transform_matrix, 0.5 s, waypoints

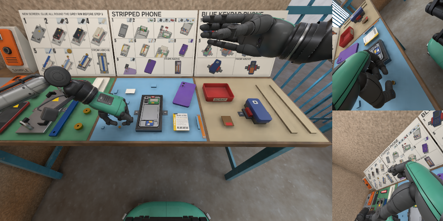R 473 -98 1137, 0 100 -1, 100 0 -10, 96, tips 15 -12 123, 21 106 124, 4 106 125, -13 107 122, -28 104 102. L 422 167 844, 0 0 -100, 1 100 0, 6, tips 17 -32 106, 18 -62 108, 6 -44 74, -10 -40 66, -21 -39 59. Base. Head 0 38. Camera 173 0 1220, 64 0 -76, 0 -100 0
right matrix: 0.096 0.995 0.003 0.473 0.014 -0.004 1.000 -0.098 0.995 -0.096 -0.015 1.137; gripper: 0.096; thumb: 0.015 -0.012 0.123; index: 0.021 0.106 0.124; middle: 0.004 0.106 0.125; ring: -0.013 0.107 0.122; little: -0.028 0.104 0.102
left matrix: -1.000 0.010 0.000 0.422 0.010 1.000 -0.004 0.167 0.000 -0.004 -1.000 0.844; gripper: 0.006; thumb: 0.017 -0.032 0.106; index: 0.018 -0.062 0.108; middle: 0.006 -0.044 0.074; ring: -0.010 -0.040 0.066; little: -0.021 -0.039 0.059
base: 0.000 0.000 0.000
head: 0.001 0.664

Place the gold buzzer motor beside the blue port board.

right matrix: 0.096 0.995 0.003 0.473 0.014 -0.005 1.000 -0.098 0.995 -0.096 -0.015 1.137
left matrix: -1.000 0.012 0.001 0.422 0.012 1.000 -0.004 0.173 -0.001 -0.004 -1.000 0.832; gripper: 0.007; thumb: 0.018 -0.032 0.107; ring: -0.010 -0.040 0.065
